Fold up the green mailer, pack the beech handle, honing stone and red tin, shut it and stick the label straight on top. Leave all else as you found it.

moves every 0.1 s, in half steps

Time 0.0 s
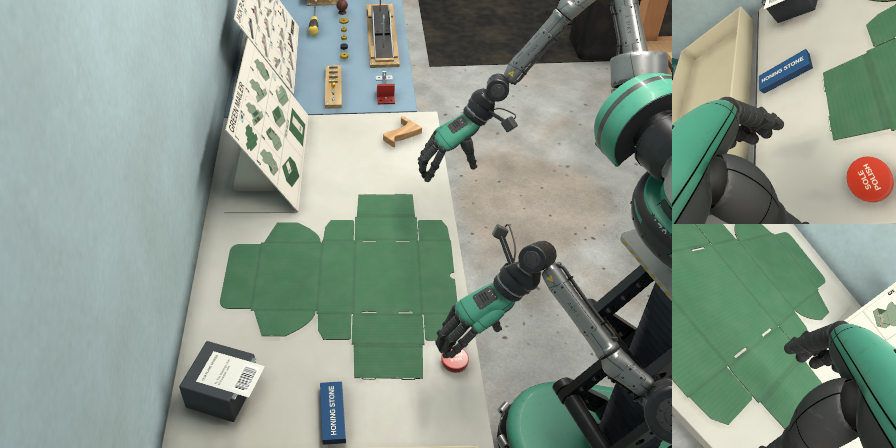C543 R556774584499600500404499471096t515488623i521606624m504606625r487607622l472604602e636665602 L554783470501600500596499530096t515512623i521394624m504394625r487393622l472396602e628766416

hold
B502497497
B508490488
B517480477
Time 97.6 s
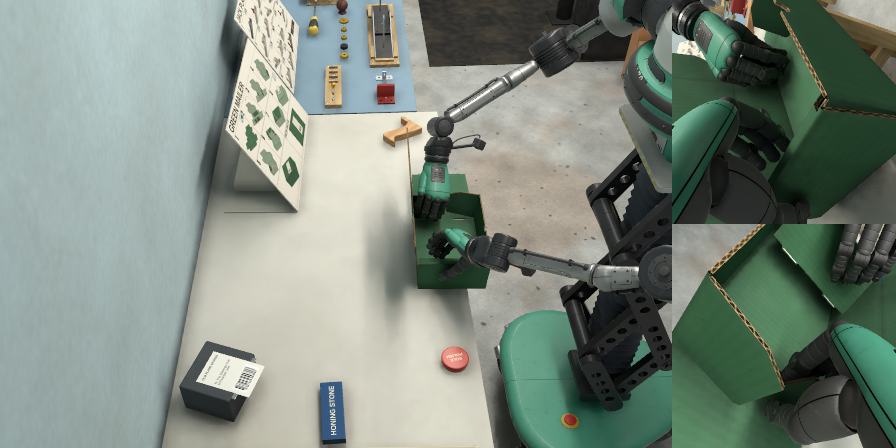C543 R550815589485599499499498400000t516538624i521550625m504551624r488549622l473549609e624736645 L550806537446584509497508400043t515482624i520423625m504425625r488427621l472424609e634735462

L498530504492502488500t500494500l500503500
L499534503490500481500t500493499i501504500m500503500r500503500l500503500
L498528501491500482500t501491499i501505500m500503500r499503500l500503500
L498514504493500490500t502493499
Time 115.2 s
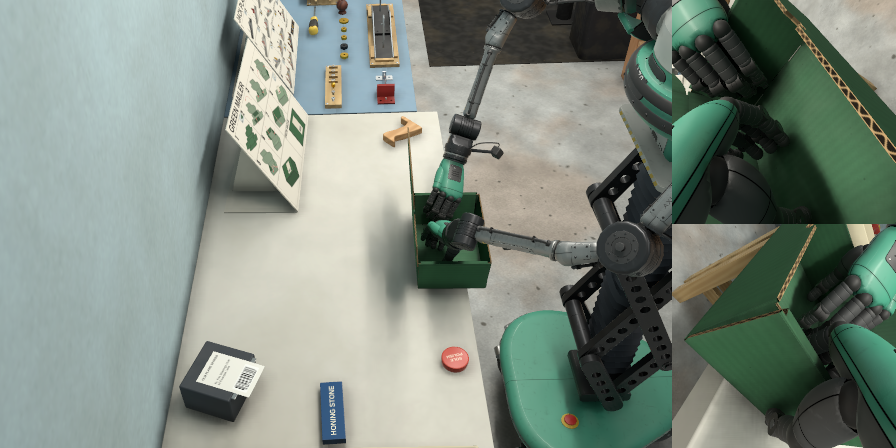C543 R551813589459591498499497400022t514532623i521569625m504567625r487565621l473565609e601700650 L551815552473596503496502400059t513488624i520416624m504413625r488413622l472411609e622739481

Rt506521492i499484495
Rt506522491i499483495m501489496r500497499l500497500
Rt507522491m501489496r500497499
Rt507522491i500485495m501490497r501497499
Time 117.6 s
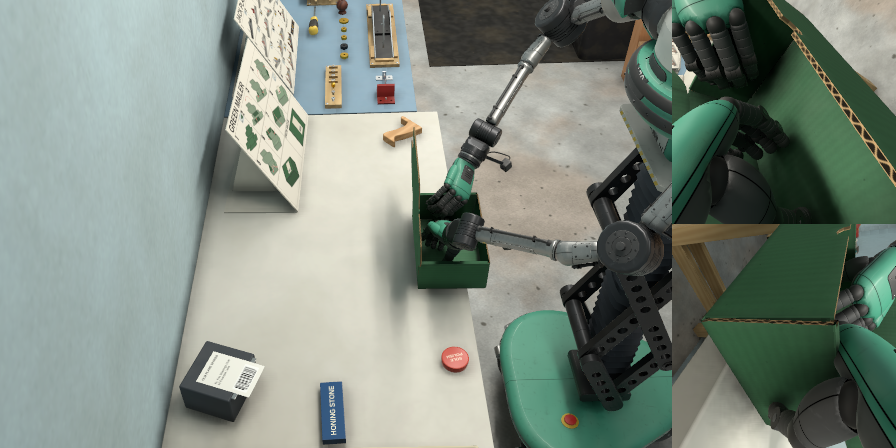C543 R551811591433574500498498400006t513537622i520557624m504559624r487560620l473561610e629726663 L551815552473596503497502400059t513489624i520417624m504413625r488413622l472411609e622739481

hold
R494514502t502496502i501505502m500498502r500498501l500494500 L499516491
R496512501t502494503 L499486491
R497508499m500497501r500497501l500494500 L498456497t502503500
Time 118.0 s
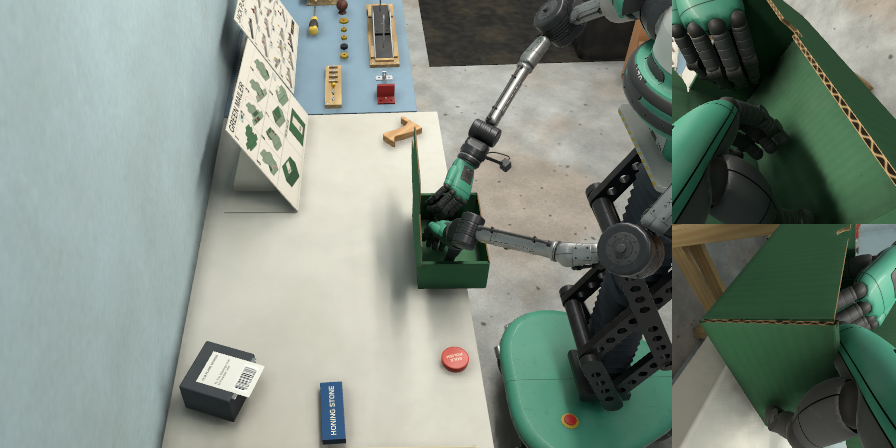C543 R551811590433575499499498400012t515532624i521561625m504557626r487559621l472556610e629726663 L551813551474597502497501400063t515491625i521414625m504413625r488413622l472411609e622738480

R498502501t501505499i500497499m500499499r500495500l500499499 L496428501t501502499i500499500
Rt501515496i500492498m500497498r500495500l500499499 L500436500500498500500
R501502502t502521493i500489497m500495498 L500466500t500501500
Rr501497499 L500492500
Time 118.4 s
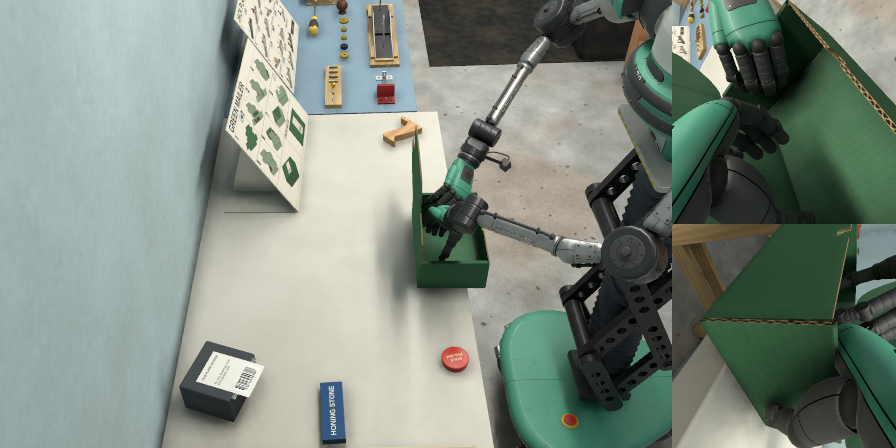C543 R551811590433574500499499400005t515536624i521555624m504556625r487556622l472556609e630726664 L551803551474597501498501400065t515493624i521413625m504413625r488413622l472411609e622736475

Rm501495498r501495498l501498500
R500500500500500500500i499494498 L500500500
Rr500496498
R501500502499500503500t502519493 L502498499
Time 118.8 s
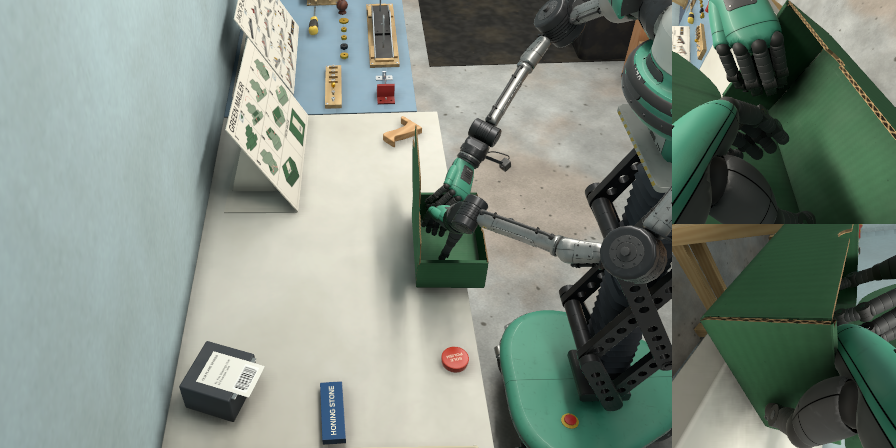C543 R551811590433574500499499400005t515535624i520555624m505555625r487555622l473555609e630726664 L551803551474597501497501400065t515493624i521413625m504413625r488413622l472411609e622736475

R502498503l500498499 L503498498
hold
R500500500498502501500i500493497r501497499
Rm500495498
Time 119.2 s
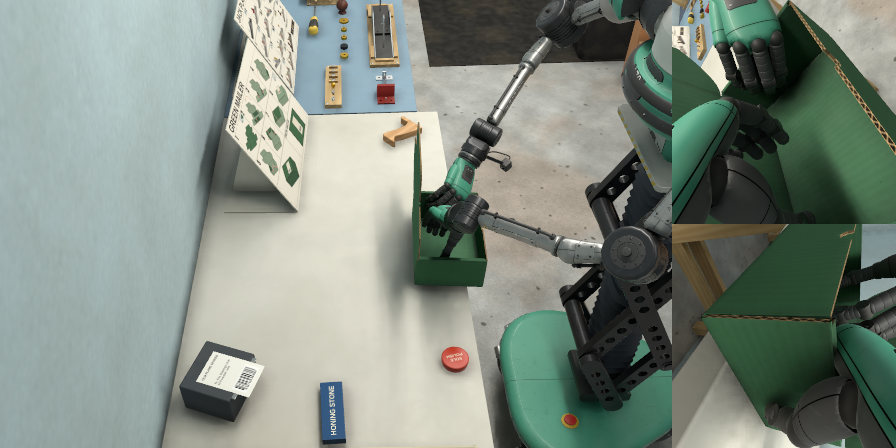C543 R551811591432573500498499400005t516536624i520555624m505555625r488555621l472554609e631727664 L551803551474597501497501400065t515493624i521413625m504413625r488413622l472411609e622736474

hold
hold
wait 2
R503498498 L504500499
hold
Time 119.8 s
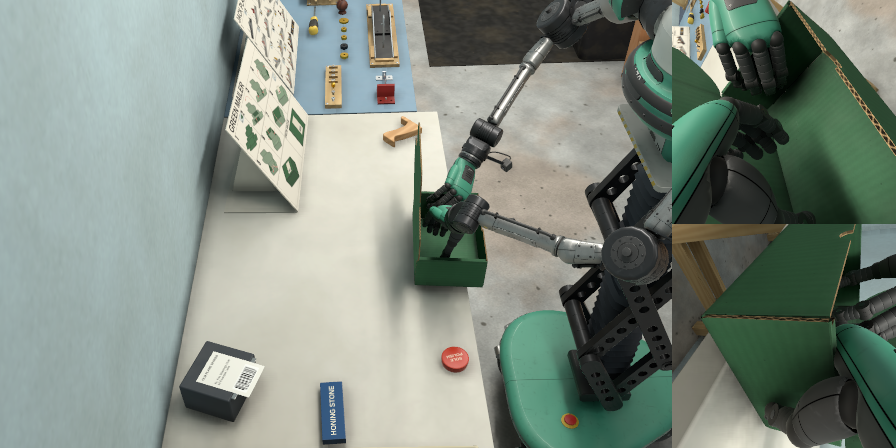C543 R552811590432574500498499400005t516536624i521555624m504555625r488554621l472554609e632727664 L552803551474597501498501400065t515493624i521413625m504413625r488413622l472411609e622736474

hold
hold
R496500501 L497472495500502500500t500499500i500503500m500502500r500502500l500502500
R488500501 L492444491t500493500i500508500m500507500r500507500l500508500
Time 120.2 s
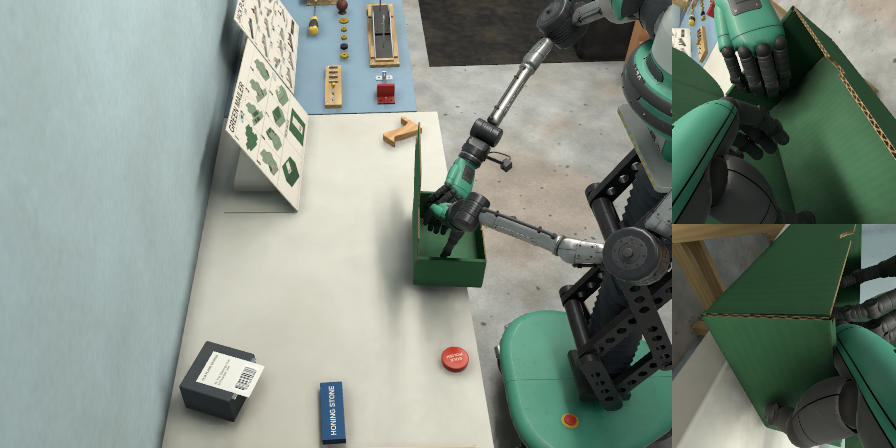C543 R551811590432573500498499400005t516536624i521555624m504555625r488554621l472554609e632727664 L551799550474597501497501400063t515492624i521415625m504415625r488414622l472413609e622735473

R483500499 L489430488t500488500i500513500m500512500r500512500l500512500
R477500498498498501500 L492430488502498499500t500489500i500511500m500511500r500511500l500511500
R467500498 L494426484503486493500t500496500i500505500m500505500r500505500l500505500
R457500500 L498424482506472487500t500497500i500502500m500503500r500503500l500502500
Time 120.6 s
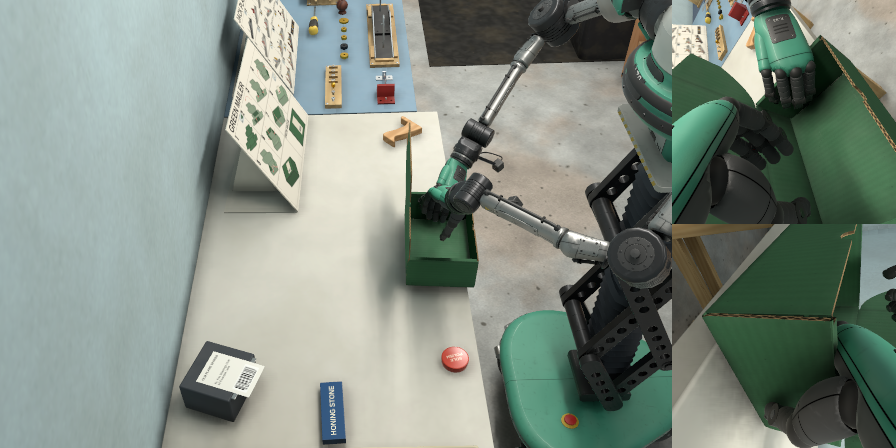C543 R545811590432573499499498400004t516536624i521555624m504555625r488554621l472554609e626724662 L550783547477597501504502400040t515482625i521427625m504426625r488426622l472424609e621731468

R445502500500498500500 L498420479508450480500t500501500i501500500m500501500
R438502500 L499418477511432476500t500495499i500503500m500502500
R436502501 L498418479512420475500t500498500i500501500m500501500
R442502500 L497418485512416478500t500494499i500502500m500502500
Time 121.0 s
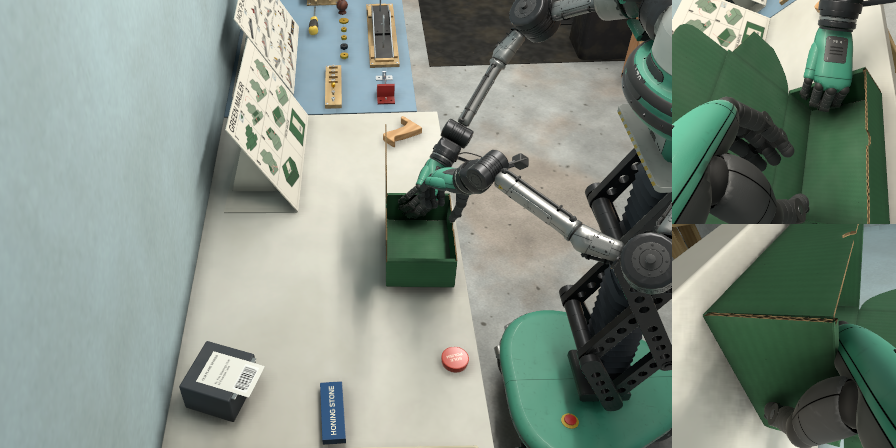C543 R533811590432574499500498400004t516536624i521555624m504555625r488554621l472554609e612717654 L550766543493600501552505415035t515479624i521428625m504428625r488427622l472425609e624728462

R455502501 L489416495511420488500t500500501i500499500m501500500
R468502502 L474414505512424499500t500501500m500499500
R479502502 L441410523512422511500m500499500
R482502502501498502500 L406406536515420519500
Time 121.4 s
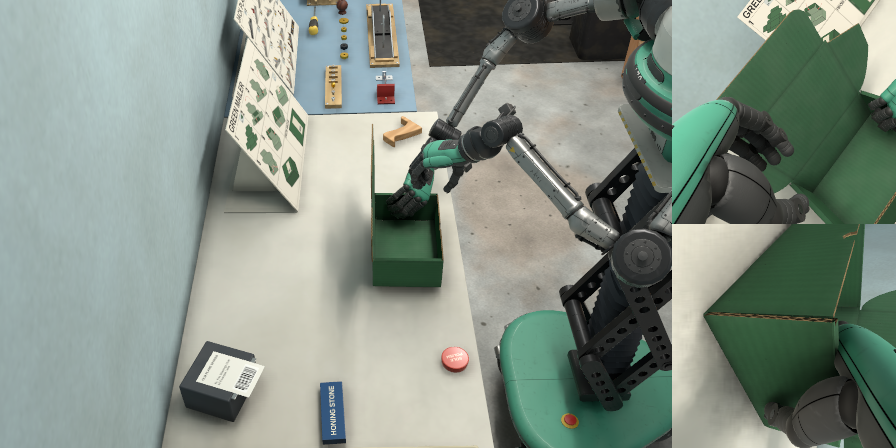C543 R527811590432574499500499400004t516536624i521555624m504555625r488554621l473554609e606714648 L541747545489599506590513458036t515479624i521428625m504428625r488427622l472425609e621729466

R484502501 L383416541515424523500
R486502500t500518493l501500500 L380430539511436524500
R493502500 L396456528507458517500
L417480516504480509500
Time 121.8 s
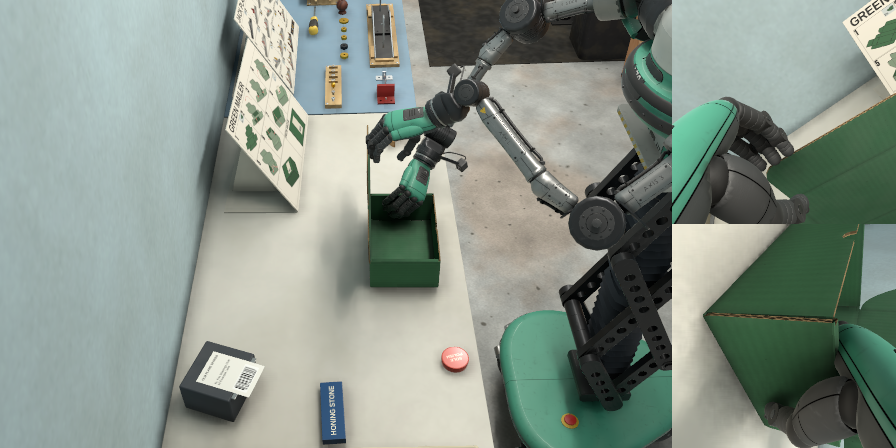C543 R524811591433574499501499400004t516536624i521556624m504555625r488554621l473554609e603713645 L517735551474596506596527498036t515479624i521428625m504428625r488427622l472425609e607727486

L434500505501494504500
L448508501e481480518
L469508501
L489504502
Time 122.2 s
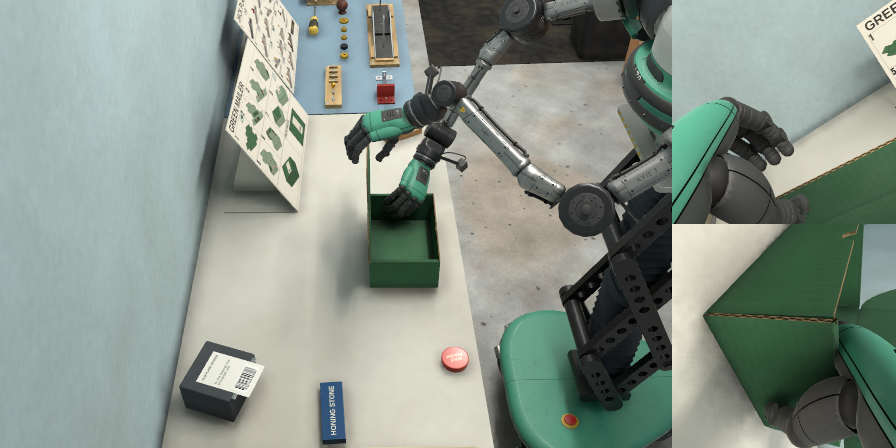C543 R524811590433574499501499400004t516536624i521556624m504555625r488554622l473554609e603713645 L508736552473596506596528499036t515479624i521428625m504428625r488427622l472425609e603723491

hold
hold
L501518502500502500500t500497500i500502500m500503500r500503500l500503500
L499534503500504500500t500495500i500504500m500505500r500505500l500505500
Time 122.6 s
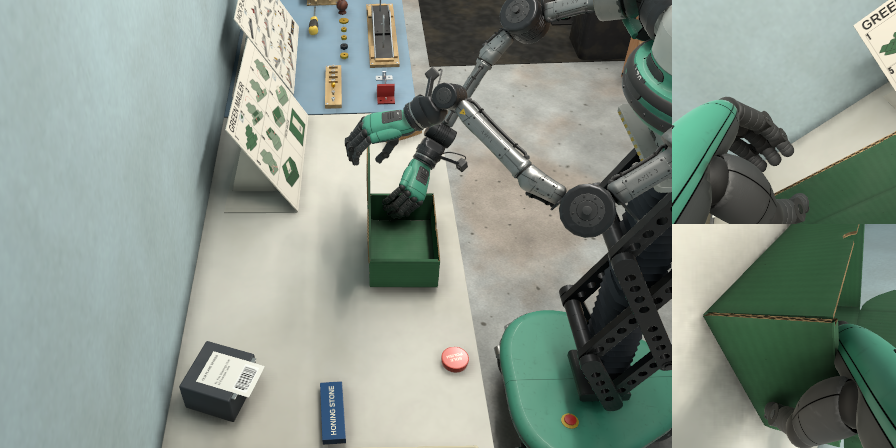C543 R524811590433574499501499400004t516536624i521556624m504555625r488554622l473554609e603713645 L509738552472596506596528498033t515477624i521429625m504429625r488429622l472427609e604724491

L501536502498504501500m500505500r500505500l500505500
L500528500498504501500t500496500i500504500m500505500r500505500l500505500
L500524500t500496500i500504500m500505500r500505500l500505500
L500522500i500504500m500505500r500505500l500505500
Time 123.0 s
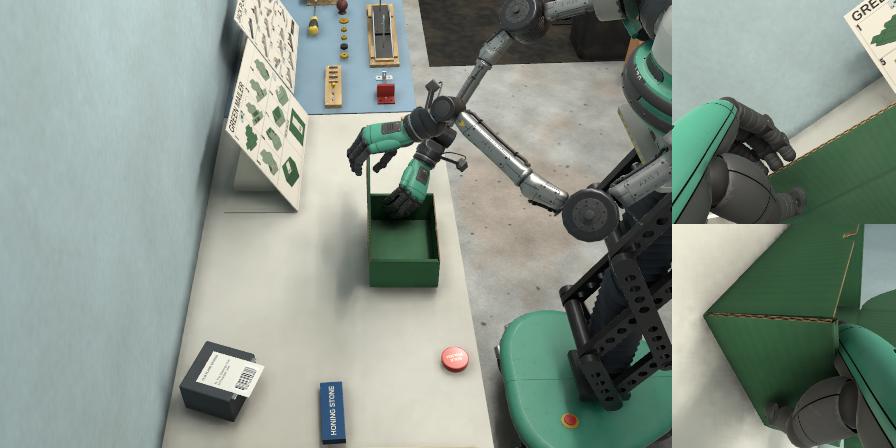C543 R524811590433574499501499400004t516536624i521556624m504555625r488554622l473554609e603713645 L509744552472596506596528496022t515472624i521434625m504436625r488436622l472433609e605726491

L500516500t500496500i500504500m500505500r500505500l500505500
L500510500t500496500i500504500m500505500r500505500l500505500
Lt500496500i500504500m500505500r500505500l500505500
Lt500496500i500504500m500505500r500505500l501506500
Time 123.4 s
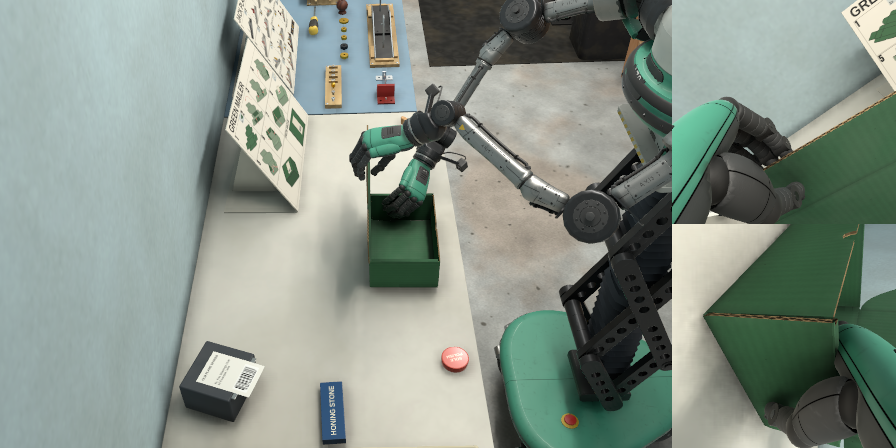C543 R524811590433574499501499400004t516536624i521556624m504555625r488554622l473554609e603713645 L509746552472596506596528496012t515467624i521439625m504442625r488442622l472440609e606727491

Lt500496500i500504500m500505500r500505500l501506500
Lt500496500i500504500m500505500r500505500l500506500
Lt500496500i500504500m500505500r500505500
Lt500499500i500504500l500501500
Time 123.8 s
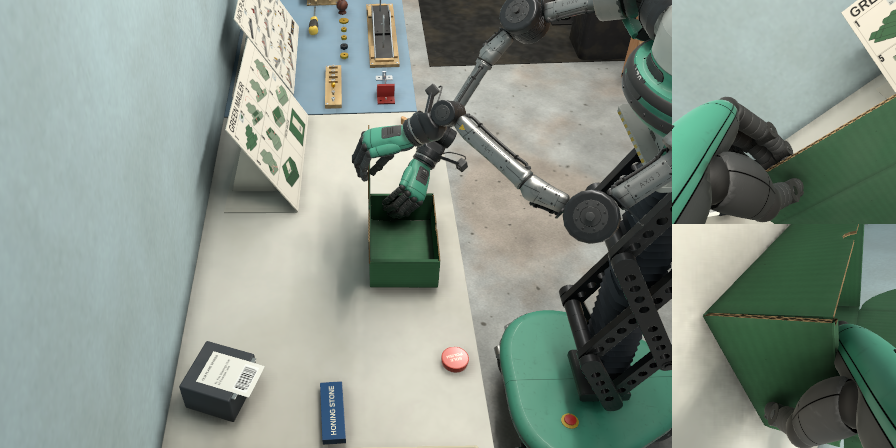C543 R524811590433574499501499400004t516536624i521556624m504555625r488554622l473554609e603713645 L509746552472596506596528496003t515464625i521444625m504448626r488448622l472446610e606727491

Lt500501500i500505500
Li500505500r500500499
Lt500493498i500501499m500502499r500501499l500501500
Lt501485496i500503498m500504498r500502499
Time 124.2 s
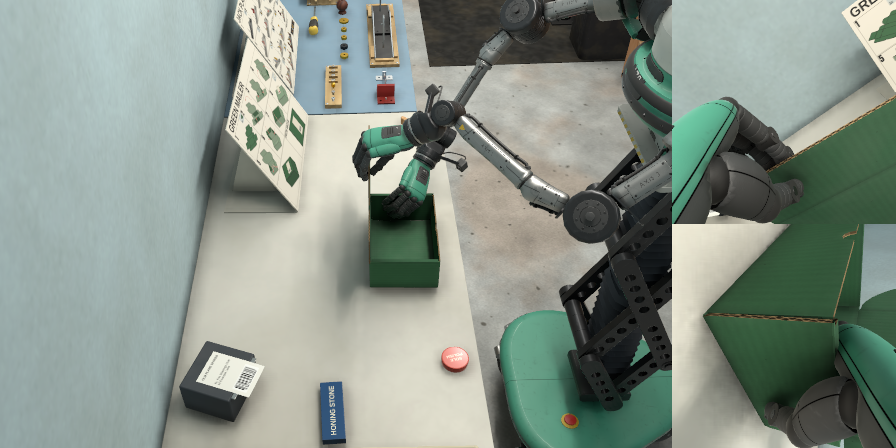C543 R524811590433574499501499400004t516536624i521556624m504555625r488554622l473554609e603713645 L509746552472596506596528496001t515464624i521448625m504449626r488448622l472446610e606727491

Rt499517493l501500500 L503502501501498504500t502479493i499506497m501506497l501502499
L522506497502498535500t502480492i499508496m501507496r500503499l501503499
L541514497501498567500r501504498
L547518498504500574500t502481493
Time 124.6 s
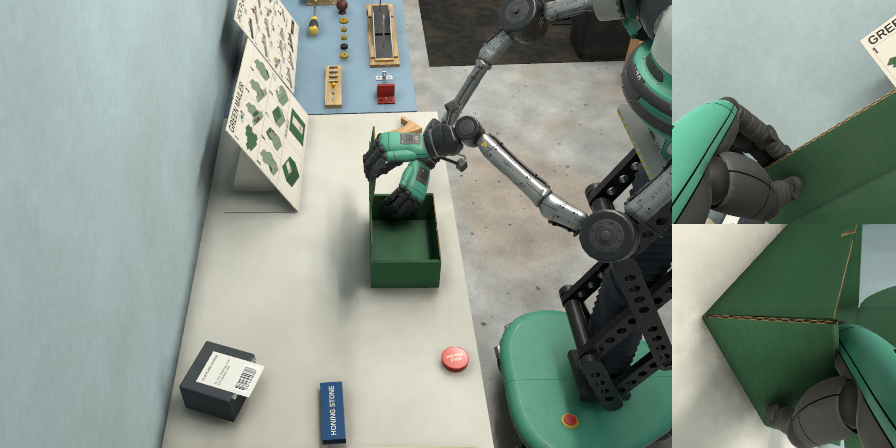C543 R524811591433574499501499400005t515536624i521555624m504555625r488555622l474555609e603713645 L513747551444583506583556497000t515462624i520448624m504449625r488448622l471444610e614734485

L537520502503500570500e580556483
L522522505503500558500l502505498
L509526506502500549500
L492530506502500539500
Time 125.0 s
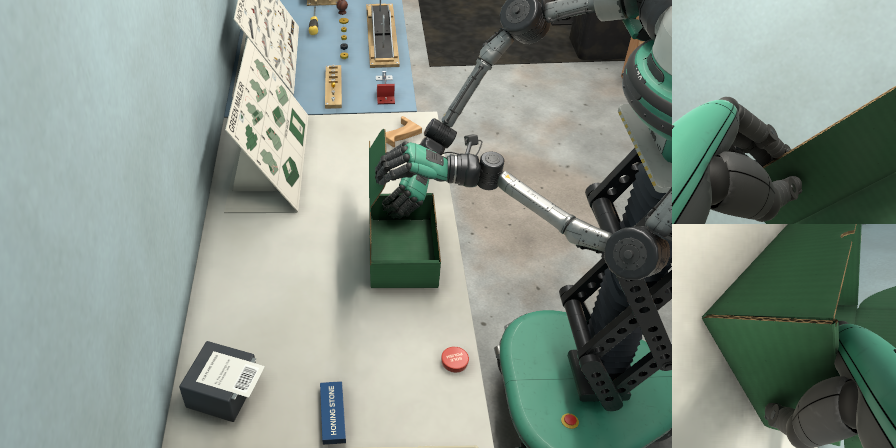C543 R524811591433574499501499400005t515535624i521555624m504555625r488555622l474555609e603713645 L516749551416554508554584497000t515462624i520448624m504449626r488448622l471443610e628743484

L480532506504500531500
Ri500494498l499500500 L476534507503498527500
L478538507502498525500
L483540507502500525500i500508497m500509496l503505498
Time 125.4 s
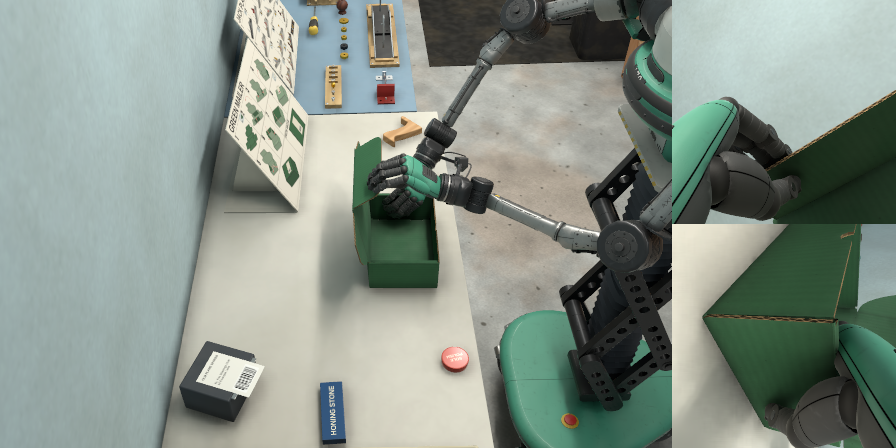C543 R524811591433574499500499400005t515535624i521555624m504555625r488554621l473555609e603713645 L511754551407537508537593498000t515461624i520448624m504449626r488448622l471446609e626743488

Rt500519494r500498499 L484540506502500525500
L487540506503500522500l503502499
L490540507502500521500
Rt500519493 L493540504503500519500l500499500
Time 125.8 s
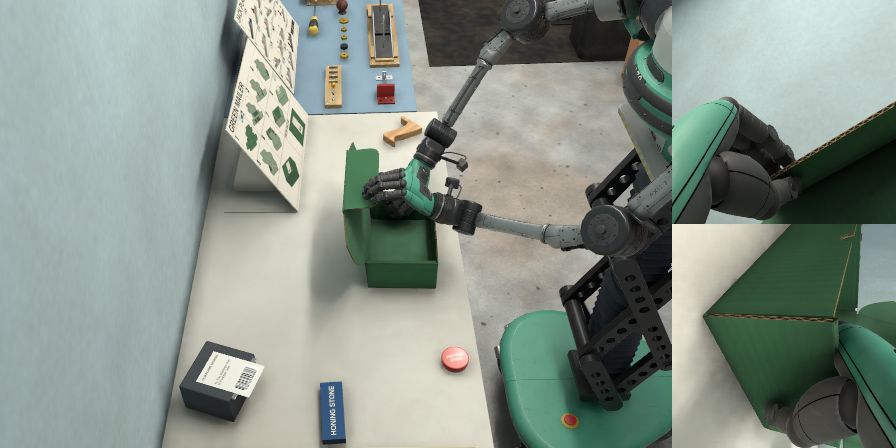C543 R524811591433574500500500400005t515535624i521555624m504555625r488554621l473555609e604713645 L509761552402520509520598499000t514462624i521449624m503449626r488448622l474448608e620741496

L493536504502500518500
L496524505i500506498
L499512506501500502500
hold
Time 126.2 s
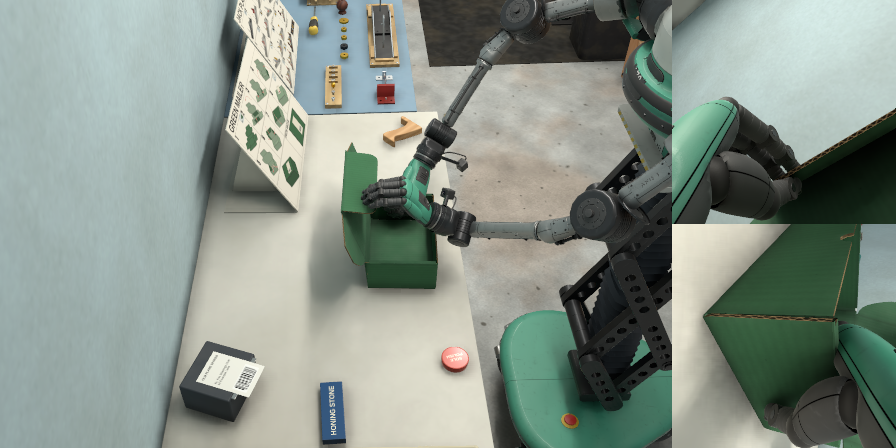C543 R524811591433574500500500400005t516535624i521555624m504555625r488554621l473555609e604713645 L509764551401513509513599500000t514462624i521449624m503448626r488449621l473447608e617739504

L499506506
hold
Rt500515494i500495498m500497498 L499504506t503484494i499504498m501508496r500502499l500499500
Rt500506498i500498499m500499499r500499500 L502490506500500486500t501494498i500502499m501503498r500501500l500499500
Rt500499500i500501500m500501500r500501500 L505472504500500474500t500501500i500499500m500499500r500499500
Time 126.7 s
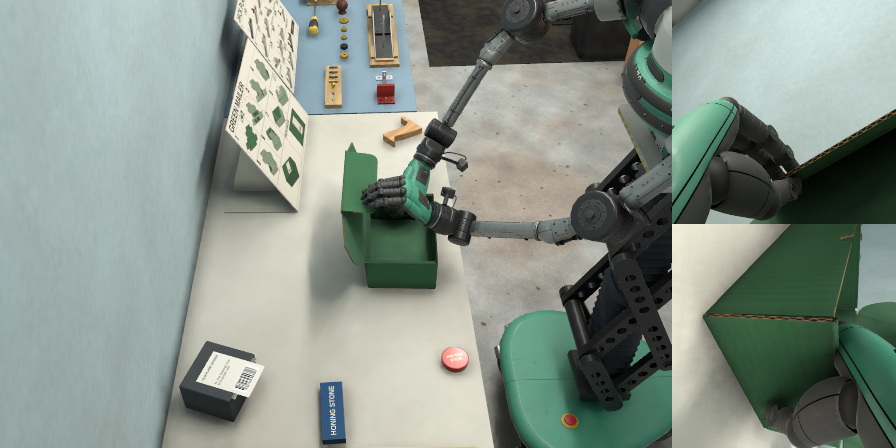C543 R524811591433574500500499400005t516534624i521555624m504555625r488554621l473555609e604713645 L509764552402516508516599499000t514463624i521449624m503448626r488448622l473446608e618740502

Ri500502500r500502500l500502500 L513460501500500467500t500501500m500499500r500499500l500499500
Rt500499500i500502500m500502500r500503500l500503500 L517456501499500462500t500501500i500498500m500498500r500498500l500498500
R498500501t500499499i500503500m500503500r500503500l500503500 L522456500498500458500t500502500i500498500m500498500r500497500l500497500
R499498503497500499500t500497499i500505500m500507500r500506500l500506500 L526456500500502460500t500505500i500495500m500494500r500494500l500494500
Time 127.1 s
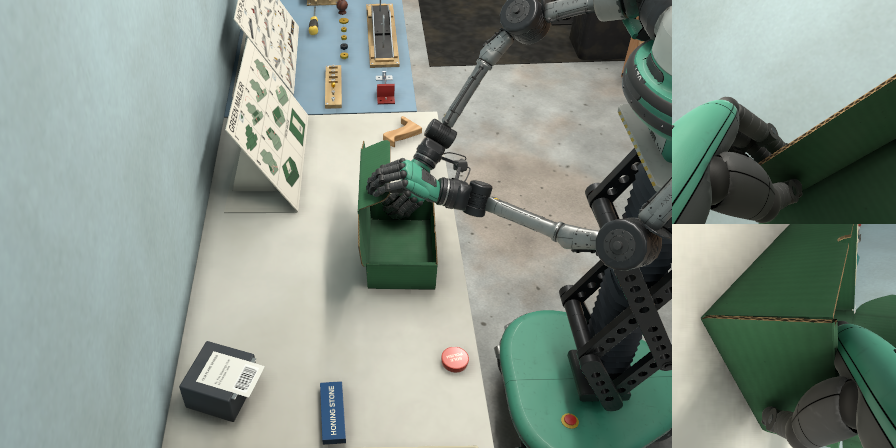C543 R524810590432574499501499400011t516531624i521557624m504557625r488557621l473557609e604713645 L512756552410543508543590499004t514465625i521447624m503446626r488446622l473444608e628745490

R500484500498502489500t499491500i500512501m500512501r500509500l500510500 L536456500498502472500t501510500i500488501m500487500r500492499l500492501
R502468499498504479500t499487500i500517501m500515500r500513500l500514501 L540456500497502485500t501516499i500483501m501487499r500488500l498486501
R503454498498504475500t499484500i500519501m500518500r500516500l498520500 L544458495498500494500t501517499i500481501m501486499r500485500l499484501e519500471
R504444499499502477500t500484500i500518500m500517500r500519500l499521500 L549460491t500516500i500482500m501484500r500482501l501482500e520498468
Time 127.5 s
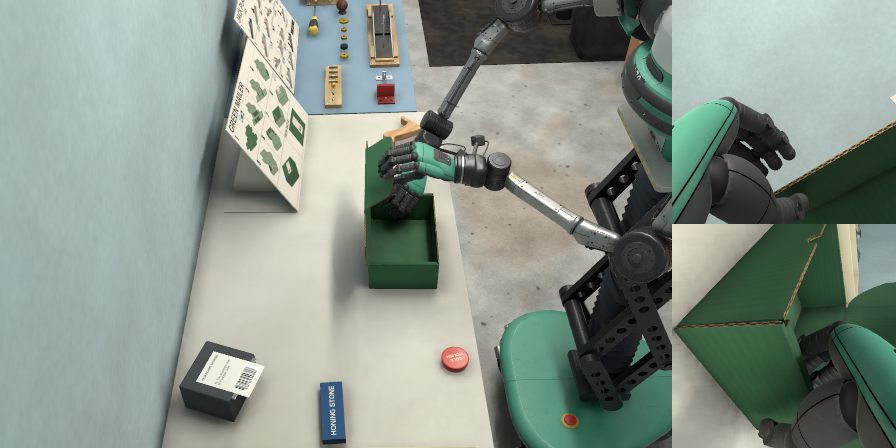C543 R525805590442581499498497400042t515518624i521576625m504574625r488572621l472574610e599703644 L521747552417555509555583497036t515481624i521429625m504431625r488432621l471429610e634747485

R509428503500502481500t500487500i500513500m500514500r500515501l501514500e485416510 L554470484499502496500t500516500i500482500m500482500r500480500l501481499
R518416505500502486500r500511500e500416529 L554478474498506489500t500516500i500483500m500480500r500483501l500482497
R524422508498506489500l501503499e508424533 L555484449495510477500t500512500i500487500m500485500r500484500l500488497
R527436511496512491500e513442534 L555486427491516465500t500506500l500494498
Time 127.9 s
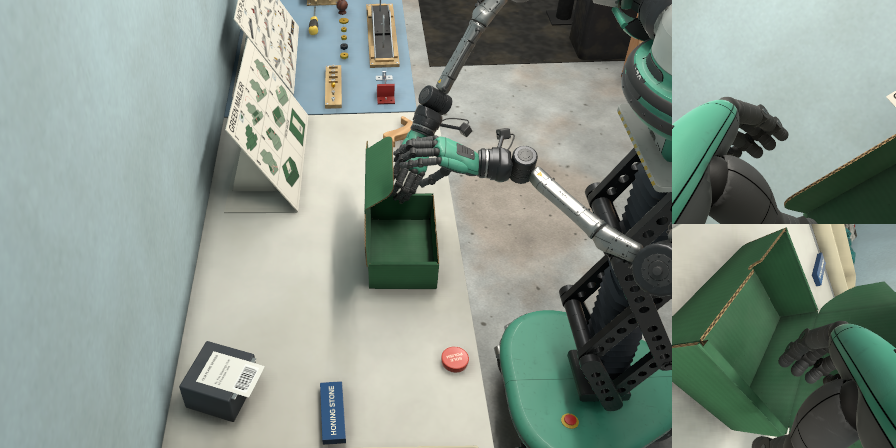C543 R528789591451587499496496400068t515506624i521588625m504588625r488588622l473588610e598686649 L533742545423563510562578494079t515500624i521407625m504407625r488409622l472405607e639744472

R531452518493530493500 L549490422489520462500r500495499
R534460523489548495500 L541492427490518463500
R535468534491558497500 L528494452495512474500
R526472547490560499500 L514496481
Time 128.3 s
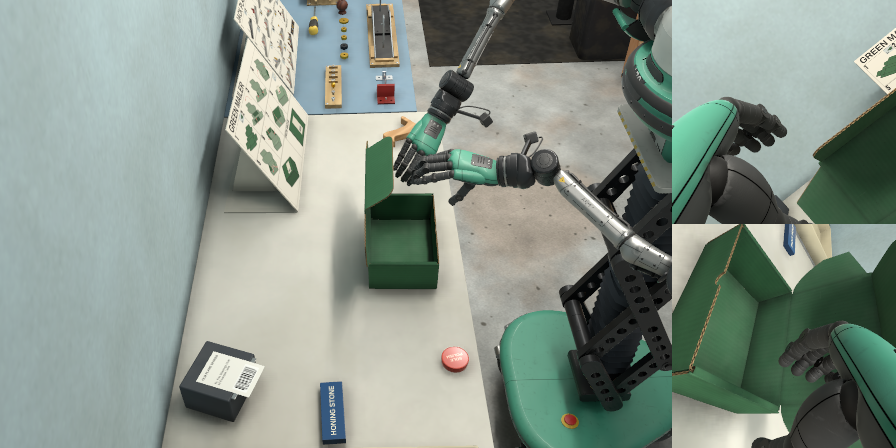C543 R536781595456589508465491407068t515505624i521589625m504588625r488589622l473591609e611692666 L542742531442580515578560481083t515502624i521404625m504404625r488404622l472403606e641728451

R520478552490562499500
R511484557488564501500 L497500499499500498500
R506490563487568499500e543524522 L496500498
R501496581486568497500
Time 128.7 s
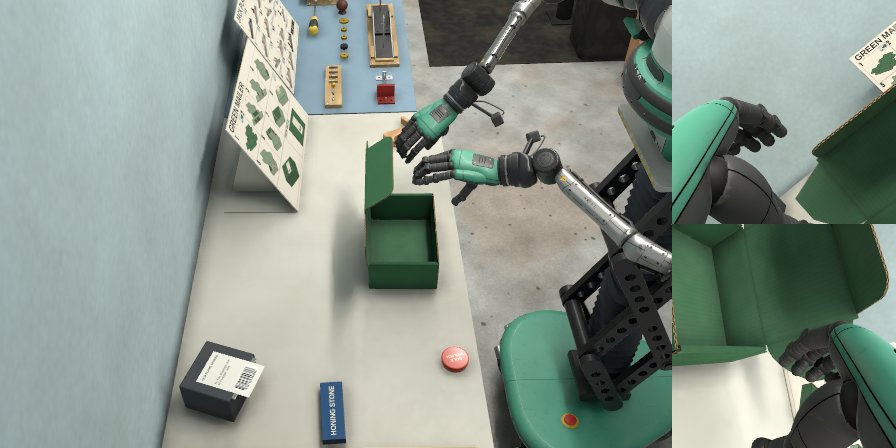C543 R540778609464591520426485434068t515505624i521589625m504588625r488589622l473591609e625702675 L543742531443581514578559480083t515502624i521404625m504404625r488404622l472403606e641727451

R497498598488568496500
R495500616488568496500
R496500628489568498500
R495502630489570498500
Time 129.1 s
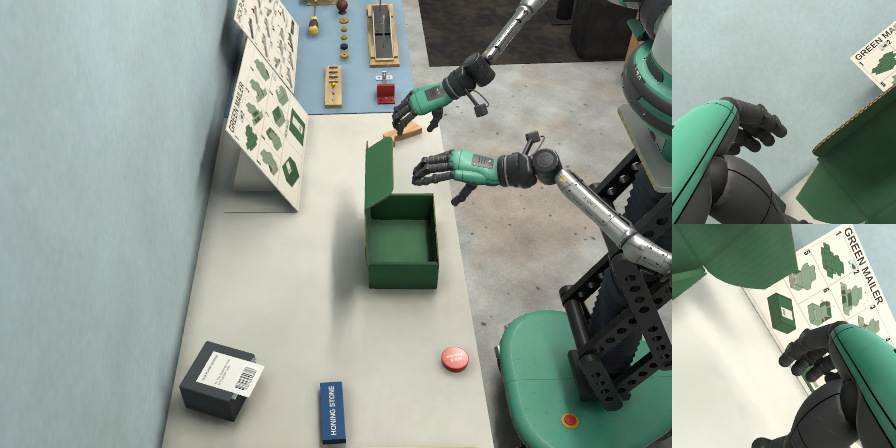C543 R540777633478594526404482480068t515505624i521589625m504588625r488589622l473591609e633702679 L543742531443581514578559480083t515502624i521404625m504404625r488404622l472403606e641727451

R495500626488570496500e511486509
R495500611488566496500
R494500595488564496500
R493510579488564496500
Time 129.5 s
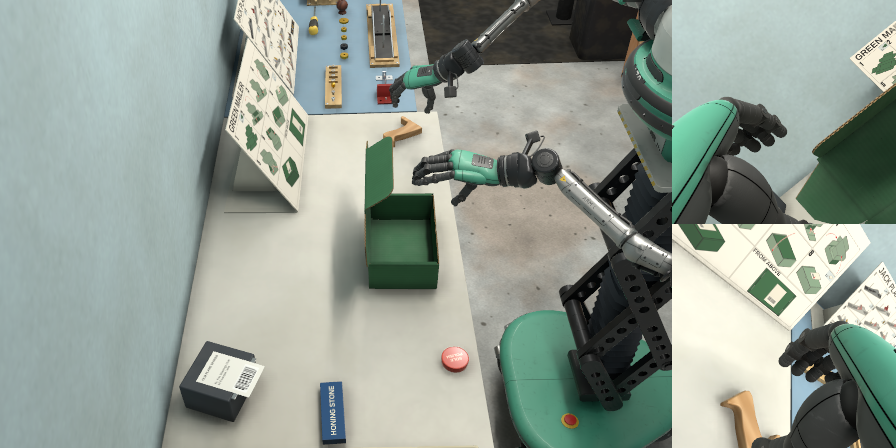C543 R540777657492597524406485530068t515505624i521589625m504588625r488589622l473591609e634700680 L543742531443581514578559480083t515502624i521404625m504404625r488404622l472403606e641727451

R490520569488564496500
R485532560489566495500
R480544554489566495500
R478554546488568496500e442534449
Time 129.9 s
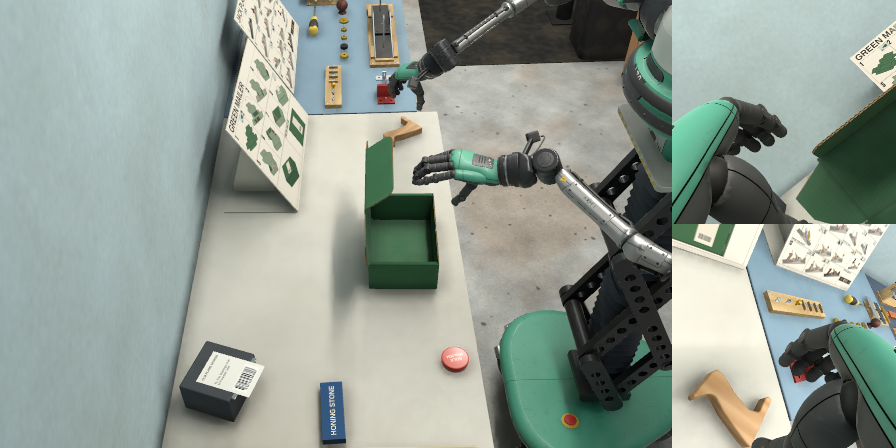C543 R538784671505599515431493572068t515505624i521589625m504588625r488589622l473591609e627705674 L543741531443581514578559480083t515502624i521404625m504404625r488404622l472403606e641727451

R477558537489566498500e439534440
R483540521492546498500
hold
hold
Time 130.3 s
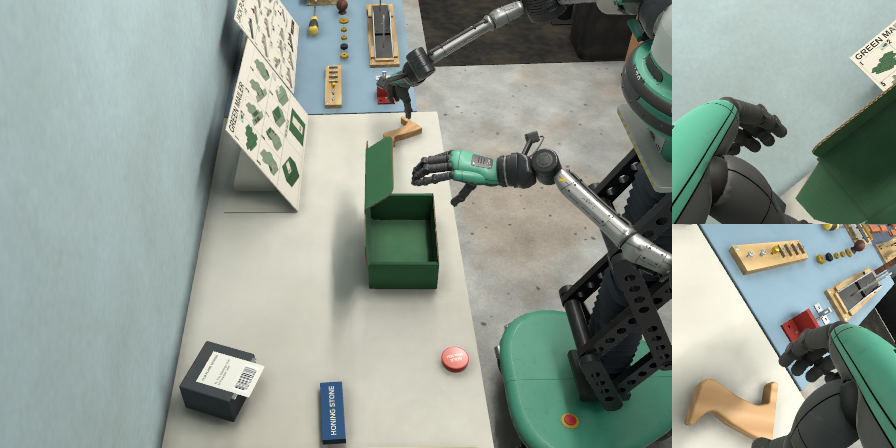C543 R535792676510599505458499591068t515505624i521589625m504588625r488589622l473591609e618710666 L542742531443581514578559480083t515502624i521404625m504404625r488404622l472403606e641727451

hold
hold
hold
R499532503500502500500t500506500i500495500m500496500r500495500l500496500
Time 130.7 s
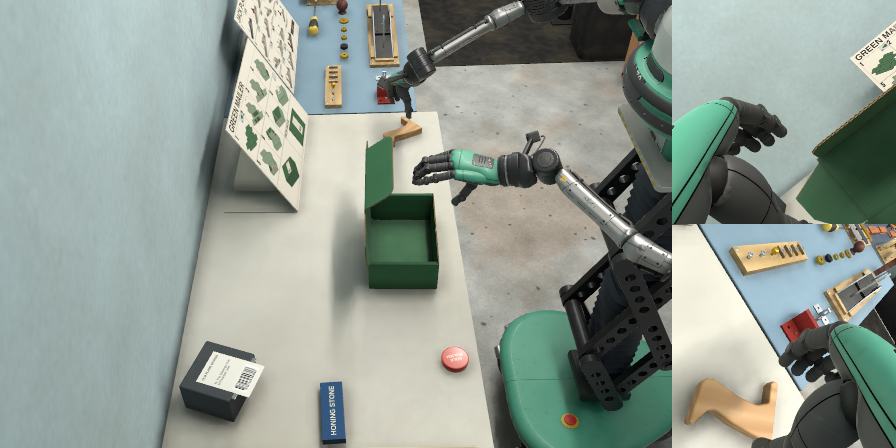C543 R535792676510599506458499591068t515505624i521589625m504588625r488589622l473591609e618710666 L543741531443581514578559480083t515502624i521404625m504404625r488404622l472403606e641727451

R499562506t500507500i500494500m500495500l500495501
R501572504498502501500i500494500m500495500r500495500l499497500
R501564504t500505500i500495500m500495500r500495500l499501499
R502558503t500504500i500495500m500495500r500495500l499503498
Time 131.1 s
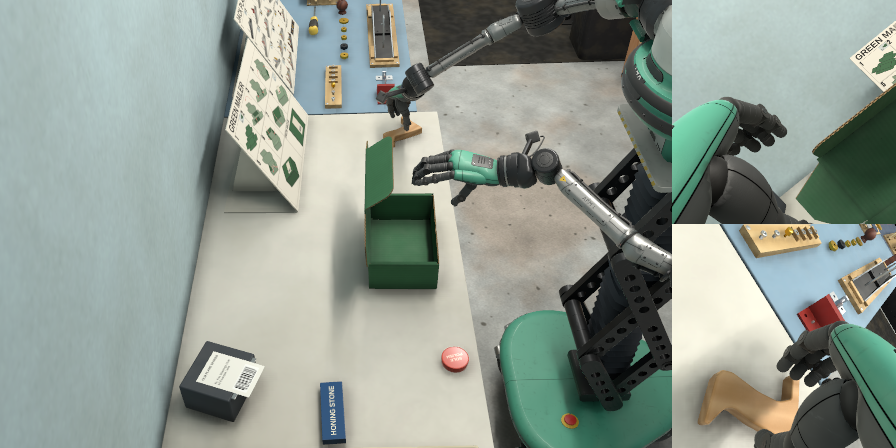C543 R535806677510599505460500591054t515512624i521581625m504582625r488582622l473583611e616717659 L543742531443581514578559480083t515502624i521404625m504404625r488404622l472403606e641727451

R503552501t500504500i500495500m500495500r500495500l499503498
R502542499t500504500i500495500m500495500r500495500l499508498
R500532500t500504500i500495500m500495500r500495500
R500518500t500504500i500495500m500495500r500495500
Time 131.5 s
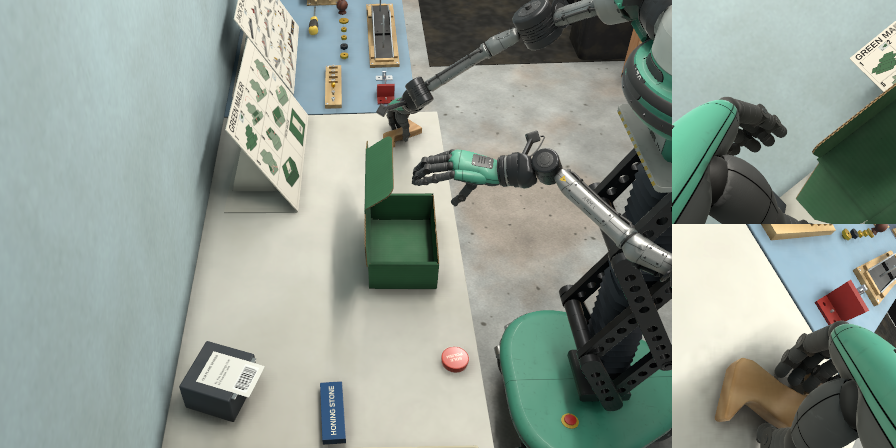C543 R535815677510599505460500591043t515517624i521575625m504575625r488576622l473588610e613721652 L543742531443581514578559480083t515502624i521404625m504404625r488404622l472403606e641727451

Rt500504500i500495500m500495500r500495500
Rt500504500i500496500m500495500r500495500
R502504499t500504500i500495500m500495500r500495500
Rt500504500i500495500m500495500r500495500
